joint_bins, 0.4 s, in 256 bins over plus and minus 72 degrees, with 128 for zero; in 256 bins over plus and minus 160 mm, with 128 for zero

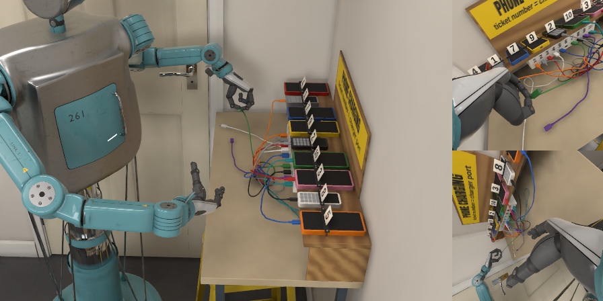R joints 55 7 -64 57 -60 63 -124, 433 124 201, -59 78 21, 35 48 -80, 96, tips 15 -12 123, 21 106 124, 4 106 125. L joints -47 22 62 119 66 -60 8, 187 557 129, 18 -22 -96, -79 -61 0, 0, tips 16 -40 106, 19 -53 108, 6 -45 63. Torso joints 416. Base. Camera 1227 -711 1072, -54 62 -56, 75 66 0

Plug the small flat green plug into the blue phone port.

128 128 128 128 128 128 128 255 128 128 128 128 128 128 128 128 128 148 123 121 143 75 104 188 0 128 128 128 128 128 128 128 128 128 129 128 128 128
